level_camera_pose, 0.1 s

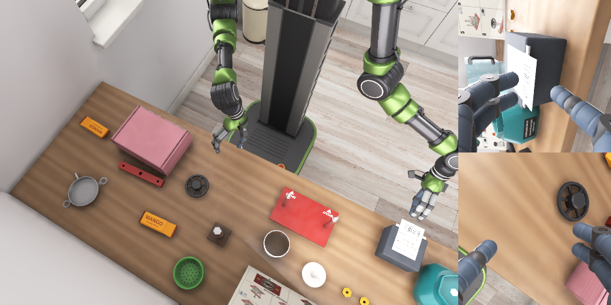R -56 1038 461, -27 85 -45, -85 -43 -30, 78, tips 0 -48 146, 12 47 147, -12 47 147. L 581 1072 212, -43 47 -77, 23 88 41, 33, tips 0 25 146, 12 -24 147, -12 -24 147. Base. Camera 1965, -5 92 39, 100 5 0
R486759365473585455415457470078t500500500i500500500m500500500 L645768303457547423523588541033t500500500i500500500m500500500 B500500500

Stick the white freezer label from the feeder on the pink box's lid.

R487759365472585455415456470078 L646768303457547423523588541033t500501500
